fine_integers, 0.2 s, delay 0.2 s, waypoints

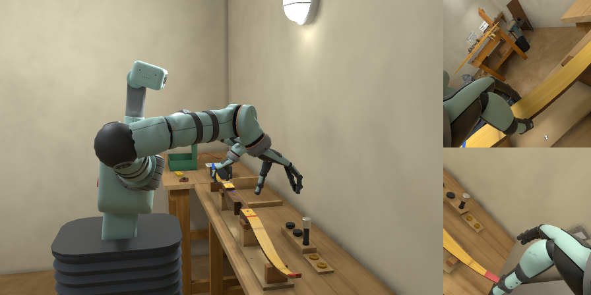R 393 -413 301, 0 0 -100, 100 0 0, 81, tips 13 -10 103, 18 89 104, 3 90 105. L 412 422 96, 1 0 -100, 100 -2 1, 33, tips 13 -15 105, 17 -60 105, 3 -61 106. Base. Camera 82 -1309 583, 19 97 -18, 98 -19 -1
39308,-41298,30086,-22212,-22210,16,8060,1262,-1040,10328,1781,8899,10427,341,8962,10528,41235,42247,9573,22419,21947,174,3294,1261,-1482,10452,1710,-6018,10522,349,-6055,10552,0,0,0

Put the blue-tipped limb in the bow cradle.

39298,-41280,30086,-22210,-22193,4,8060,1258,-1031,10331,1785,8896,10429,337,8960,10529,41205,42410,9262,22415,21946,181,1778,1417,-3343,10056,1662,-4920,10244,318,-5302,10351,-1,2,2
